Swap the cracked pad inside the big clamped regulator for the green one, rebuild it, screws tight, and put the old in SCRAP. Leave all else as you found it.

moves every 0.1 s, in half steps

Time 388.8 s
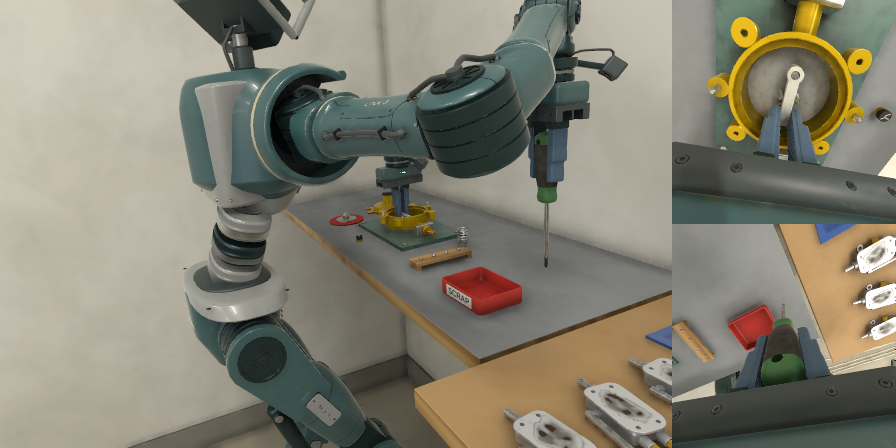C517 R576537418499600498516498401032e535508361 L536582544500600500407500463009e481517594

hold
hold
L500500500500500500500
hold
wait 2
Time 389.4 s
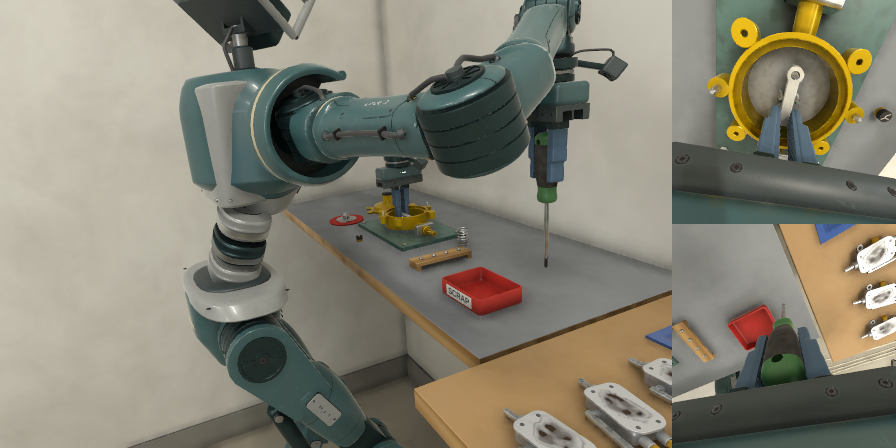C517 R576537418499600498516498401032e535508361 L536582544500600499407500463009e481517594

L500500500500500500516
hold
hold
hold
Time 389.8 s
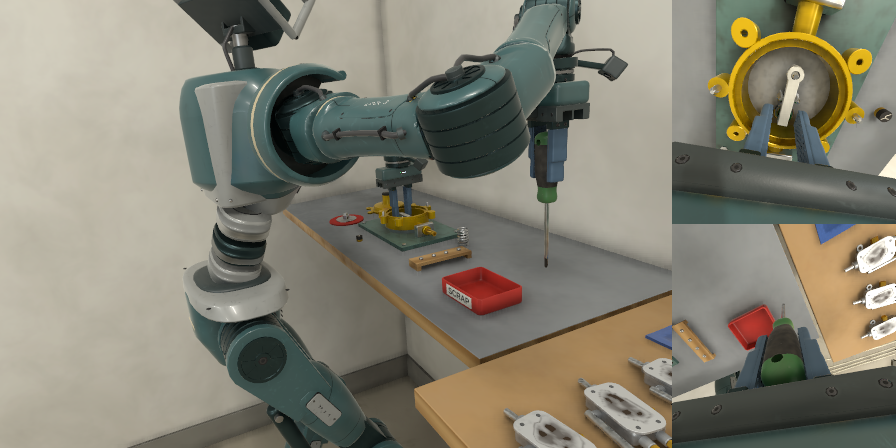C517 R576537418499600498516498401032e535508361 L536582544500600499407500463025e481517594

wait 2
L500496500
L500484500
L498468501
L495452504
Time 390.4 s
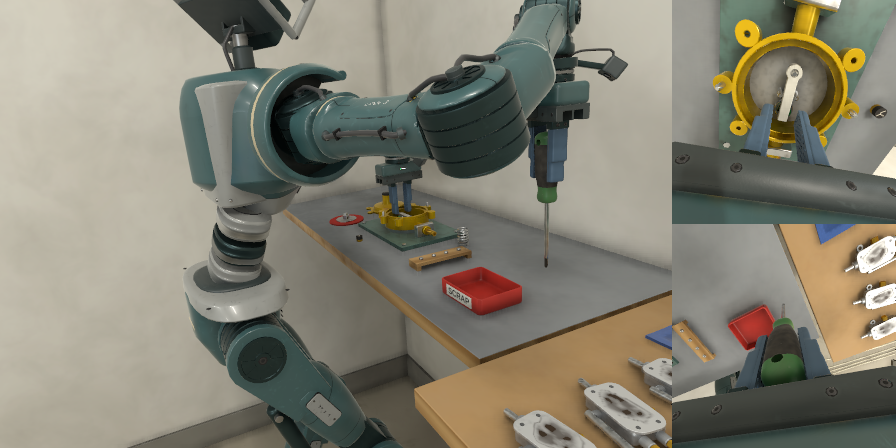C517 R576537418499600498516498401032e535508361 L536578545500600500407500463025e481515595

L487446513500500500504
L465454533
L441472551
L429490561
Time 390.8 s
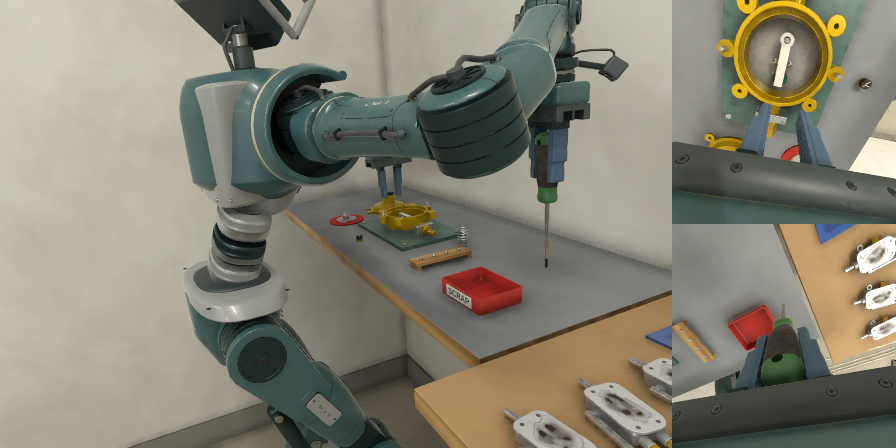C517 R576537418499600498516498401032e535508361 L529569551500600500407500463029e471511600

L427504565501500502500e408494532
L427512565
L427518565
L426526564
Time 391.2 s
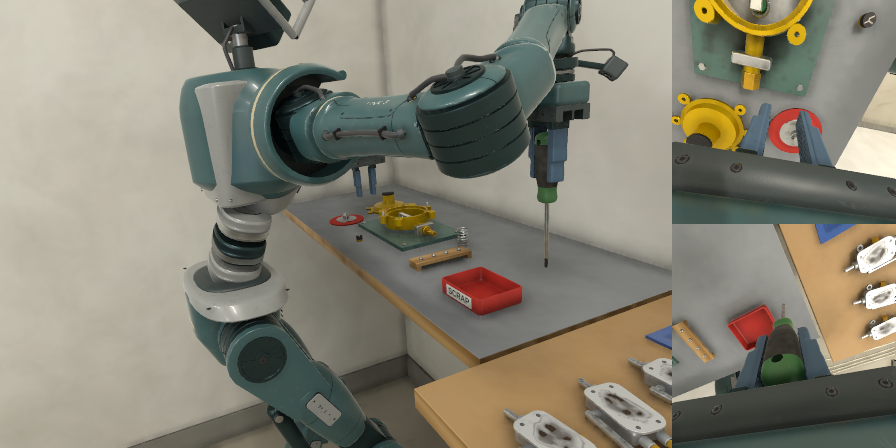C517 R576537418499600498516498401032e535508361 L513571565500600500407500463029e450511606

L430532560
L441538551
L459540538
L476534521
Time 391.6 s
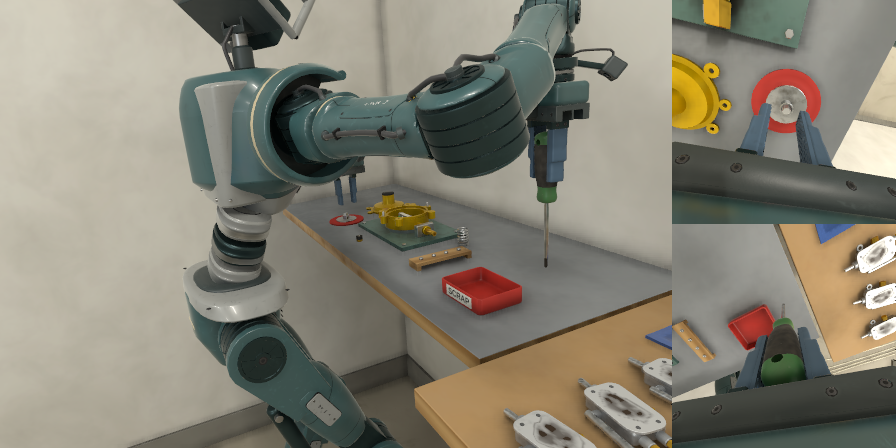C517 R576537418499600498516498401032e535508361 L500579576500600500407500463029e432513606

L489522509
L497510502502498499500
hold
L500500500500500500500
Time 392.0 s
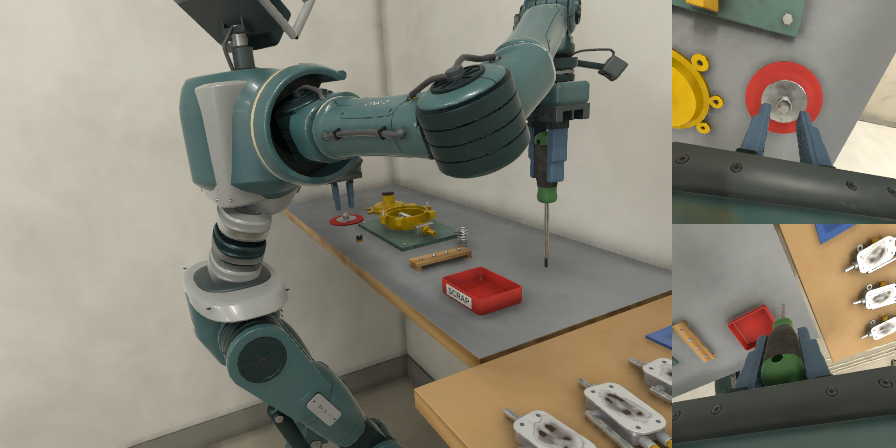C517 R576537418499600498516498401032e535508361 L498582577500600500407500462029e430514605

hold
hold
L502502499
L502506499
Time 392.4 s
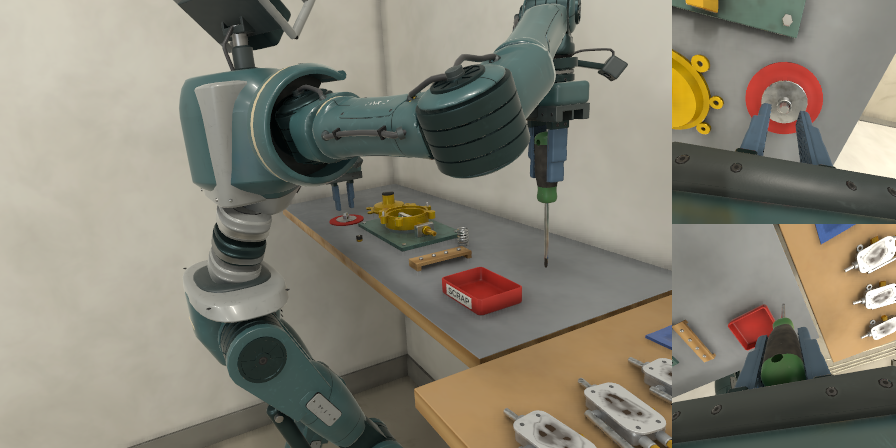C517 R576537418499600498516498401032e535508361 L499582577500600500407500463029e430514605

L500512500
L500516500
L499518498
L499516498
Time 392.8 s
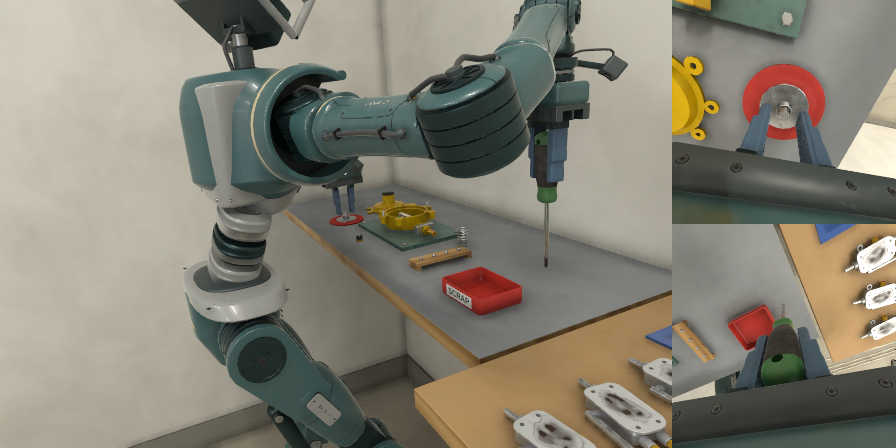C517 R576537418499600498516498401032e535508361 L499585577500600500407500462029e431515606

L500510500
hold
hold
hold
L500500500500500500470
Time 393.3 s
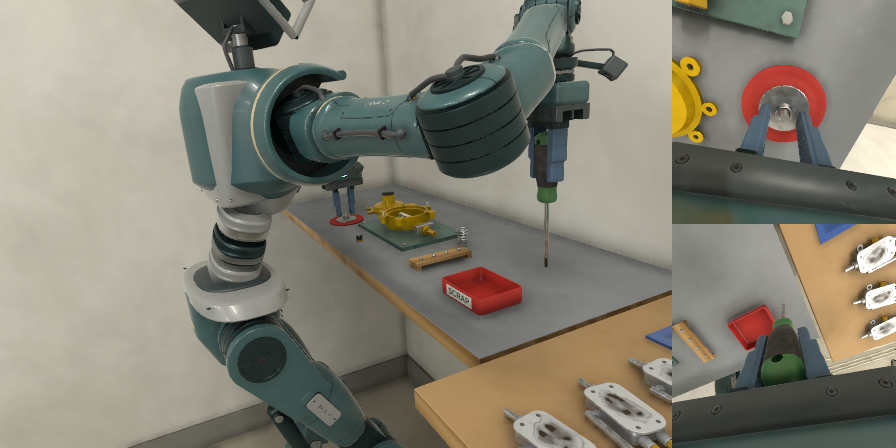C517 R576537418499600498516498401032e535508361 L499586577500600500407500462029e431515606

hold
hold
hold
hold
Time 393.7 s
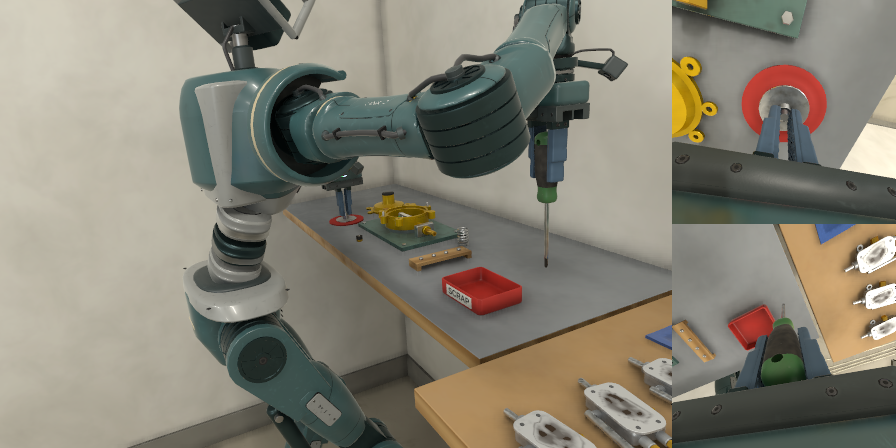C517 R576537418499600498516498401032e535508361 L499586577500600500407500462010e431515606

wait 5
L500492500
L502478499
L511460491
L525440477e529480505
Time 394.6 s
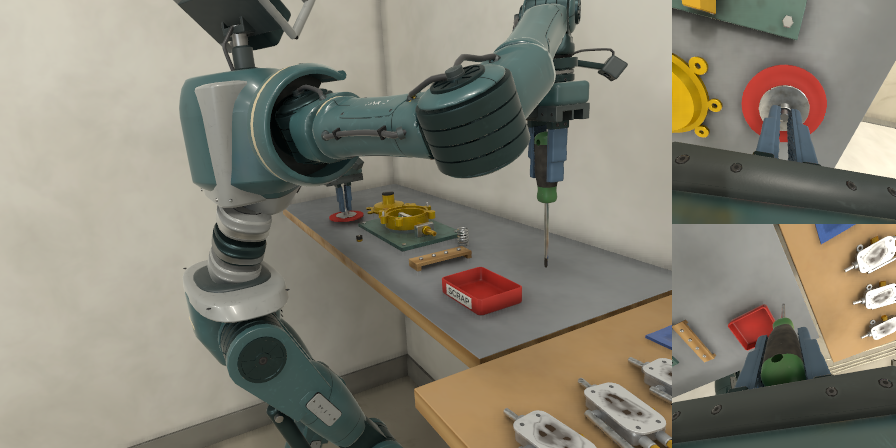C517 R576537418499600498516498401032e535508361 L499582576500600500407500462010e432514606

L540432461
L553440448
L563452440
L566462435
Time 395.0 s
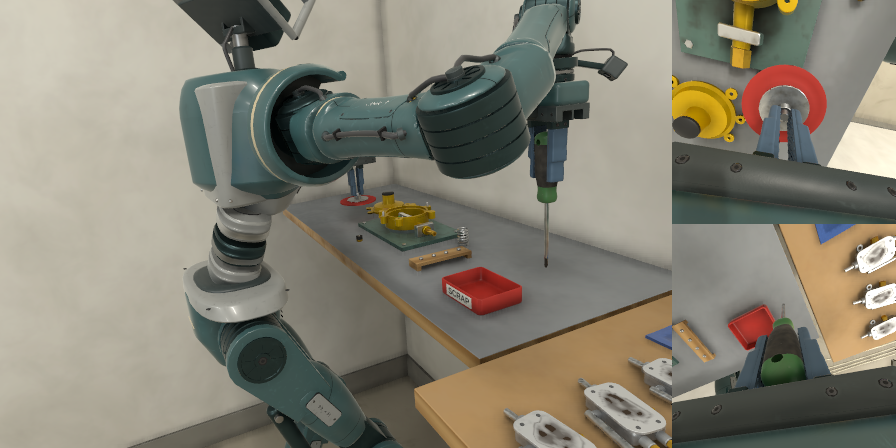C517 R576537418499600498516498401032e535508361 L510569566500600500407500463010e447511606

L569470433
L571478431e598484476
L571486431
L571494431
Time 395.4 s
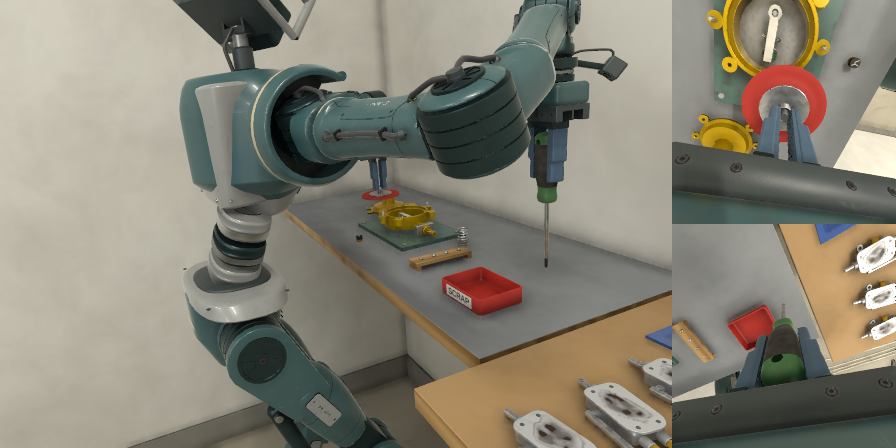C517 R576537418499600498516498401032e535508361 L524564553500600500407500463010e469508600

L566508435
L556522445
L538530465
L516528485
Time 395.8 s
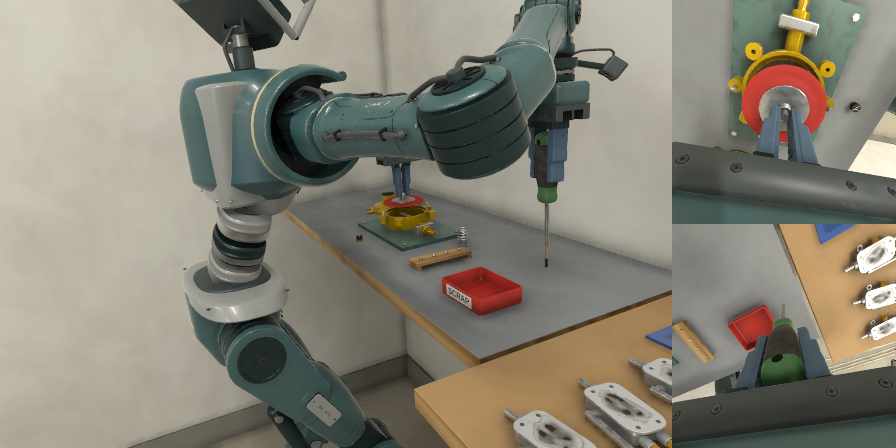C517 R576537418499600498516498401032e535508361 L538568539500600501407500462010e485510592

L503520498
L500508500
hold
hold
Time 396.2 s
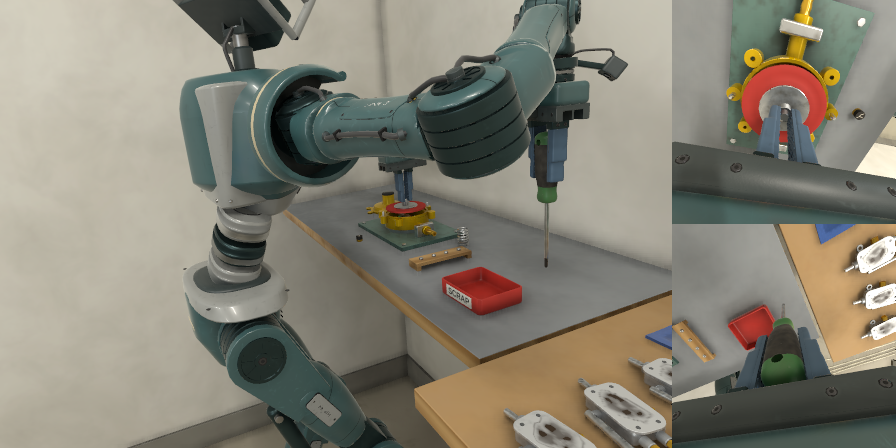C517 R576537418499600498516498401032e535508361 L538571539500600500407500462010e485512592

hold
L498508501
L498514501
L500518500
L500516500
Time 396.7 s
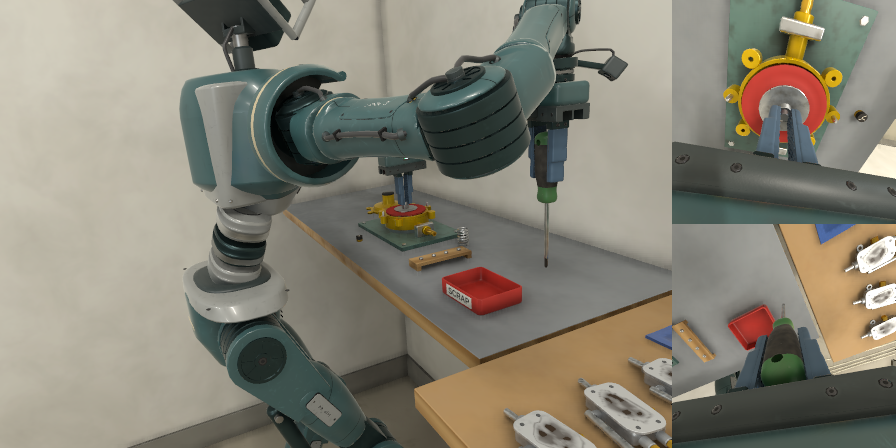C517 R576537418499600498516498401032e535508361 L538573539500600500407500462010e485513592

L500508500
hold
L500500500
hold
L500500500498498501520
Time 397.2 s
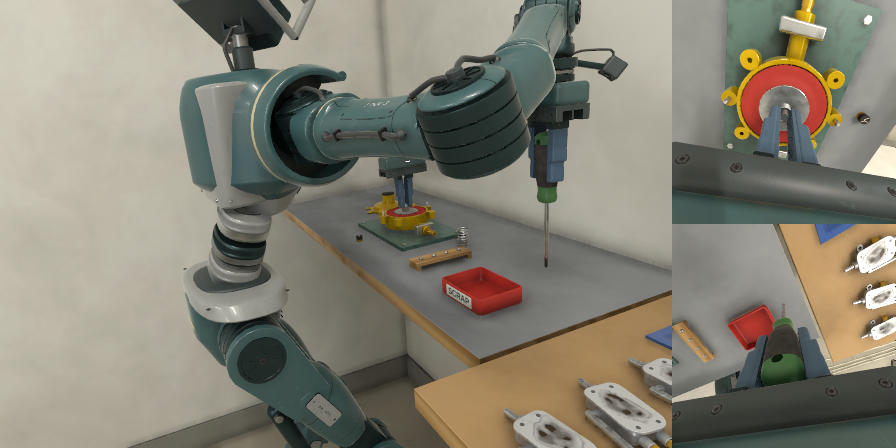C517 R576537418499600498516498401032e535508361 L538574539500600500407500462010e485514592

hold
L500500500500500500500
hold
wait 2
L500498500
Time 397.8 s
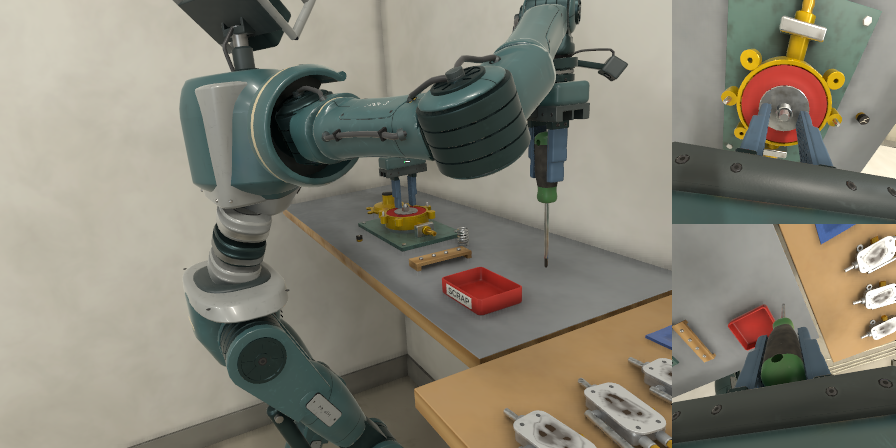C517 R576537418499600498516498401032e535508361 L538574539500600500408500462030e485514592

L502486499
L507470492500500500515
L525466467e531476478
L547470440
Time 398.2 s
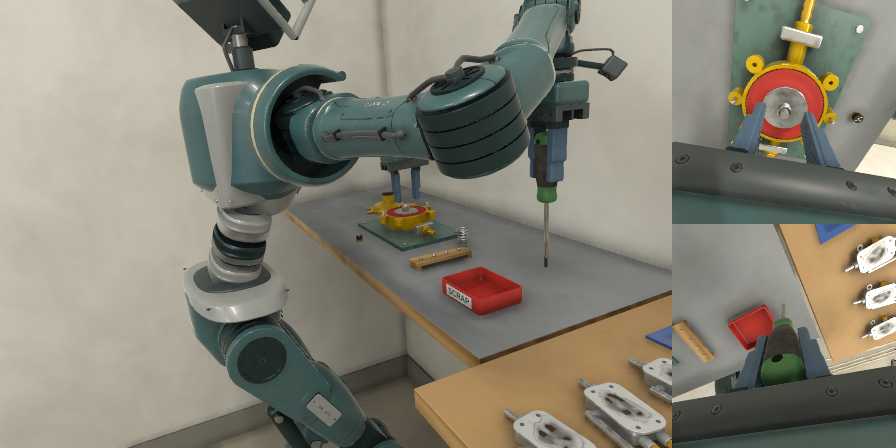C517 R576537418499600498516498401032e535508361 L539570538500600500408500462040e488511590

L561484422
L566500415
L566514415
L567522417
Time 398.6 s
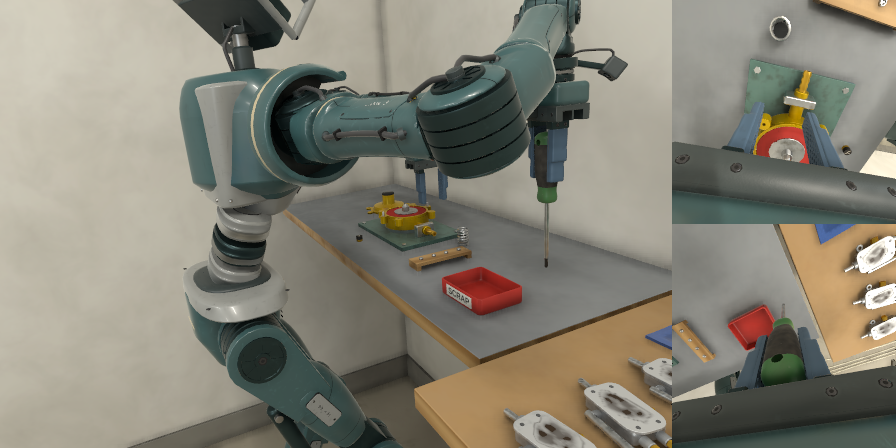C517 R576537418499600498516498401032e535508361 L554568519499600500407499462045e504511573

L560532425
L550540438e537518425
L532538460e522516450
L515530480e507512479
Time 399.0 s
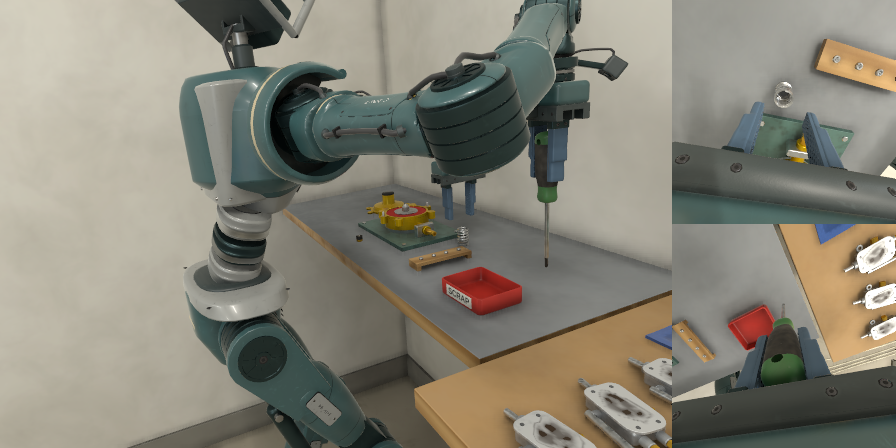C517 R576537418499600498516498401032e535508361 L565575505499600500408499462045e512515557

L505520496
L503506500
hold
hold
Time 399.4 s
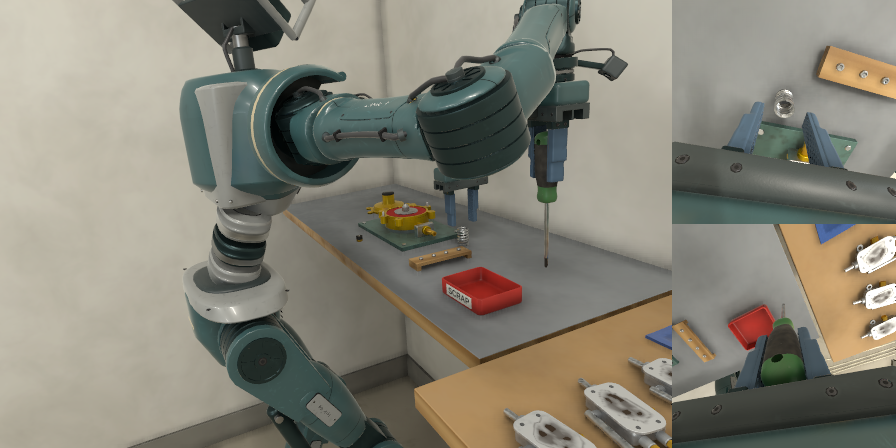C517 R576537418499600498516498401032e535508362 L566578504500600500407500462045e512516557

L500510500
L500520500
L499526498
L499528498
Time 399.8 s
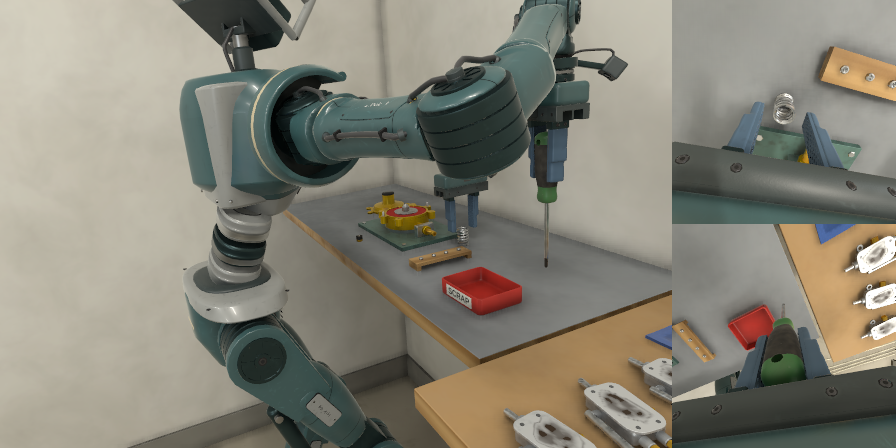C517 R576537418499600498516498401032e535508362 L565582504500600500408500462045e512518556

L499524498499500498500
L502520499
hold
L500504500
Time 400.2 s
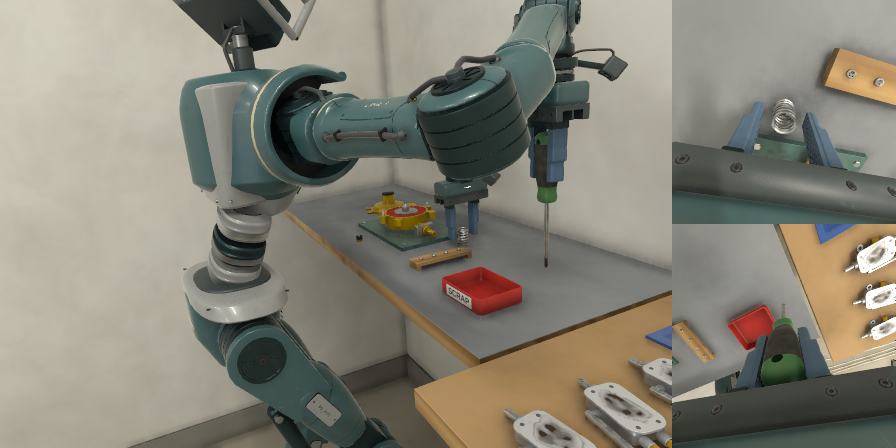C517 R576537418499600498516498401032e535508361 L566586504500600500408500462045e512521556

hold
hold
L500500500500500500477
hold
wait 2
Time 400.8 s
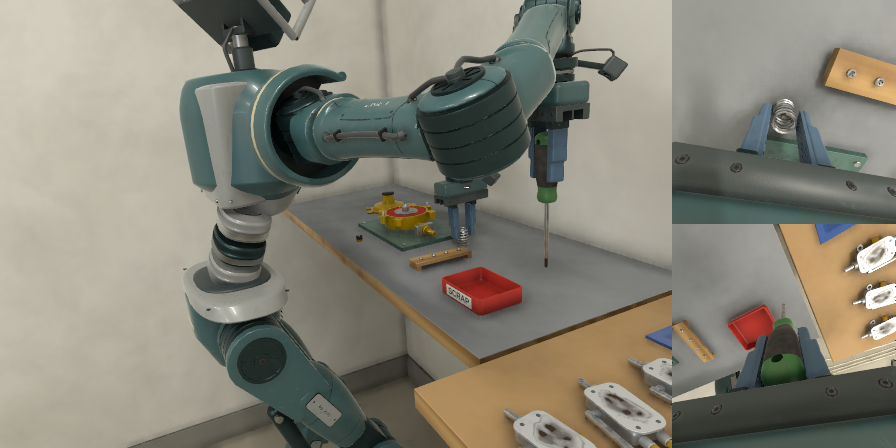C517 R576537418499600498516498401032e535508361 L566586504500600500408500462025e512521556

hold
hold
L500500500500500500497
L500500500500500500497
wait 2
L500492500
L500478500
L493458508
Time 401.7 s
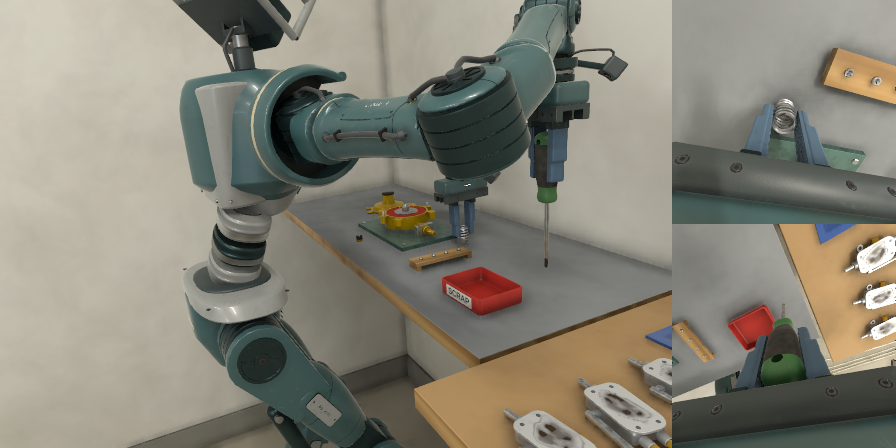C517 R576537418499600498516498401032e535508361 L566584504500600499408500462024e512520556

L483438521
L471432541
L458440556e470464565
L448450566e458464576
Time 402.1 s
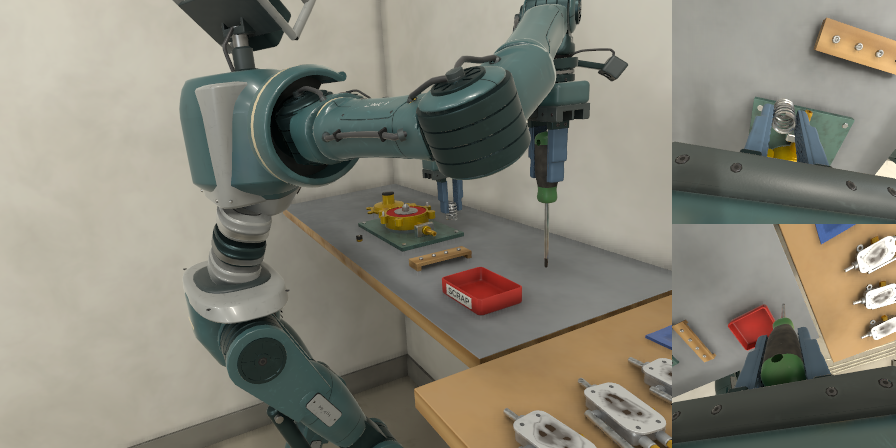C517 R576537418499600498516498401032e535508361 L560571512501600500408501462024e508513567

L442460571
L440470575
L441478577
L443490573501500502500
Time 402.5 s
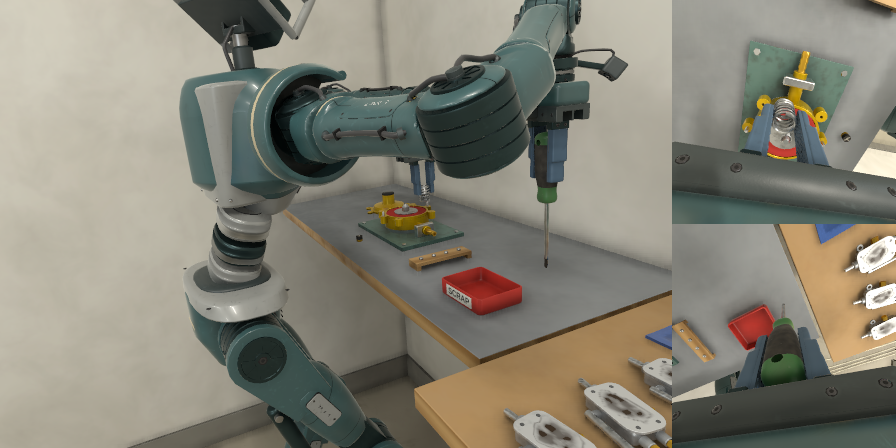C517 R576537418499600498516498401032e535508361 L547563528501600499407501462024e495509583

L448502566
L460514549
L478520527
L492518509
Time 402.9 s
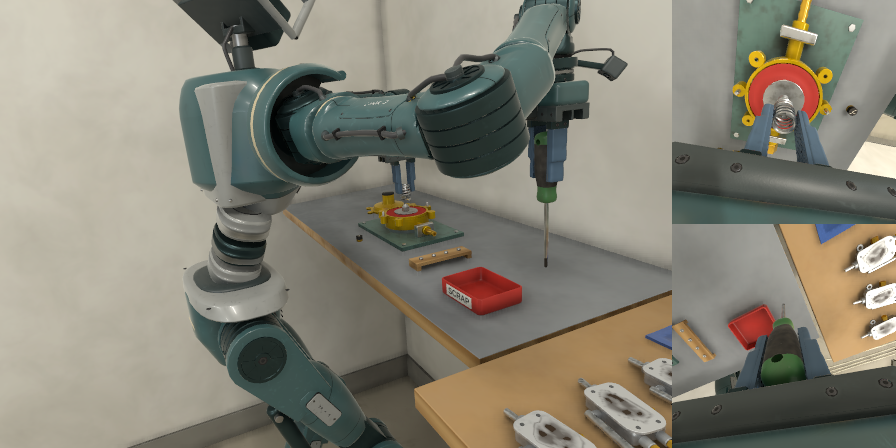C517 R576537418499600498516498401032e535508361 L538565538501600500407501462024e485510592

hold
L500502500
hold
hold
L501502502
